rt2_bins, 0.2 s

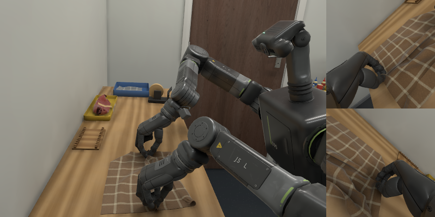R 551 -45 818, 2 2 -100, 100 7 3, 0, tips 17 43 122, 24 55 124, 5 53 124, -10 43 56, -22 42 51. L 541 197 817, 2 -4 -100, -99 12 -2, 0, tips 15 -41 123, 22 -53 125, 8 -51 124, -10 -43 56, -22 -42 51. Base. Camera 578 722 1231, -8 -95 -32, -100 7 6

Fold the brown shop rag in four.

0 128 128 131 128 128 128 255 128 128 128 128 128 128 128 128 128 128 128 128 128 128 128 128 128 128 128 128 128 255 128 128 128 128 128 128 128 128 128 128 128 128 128 128 128 128 128 128
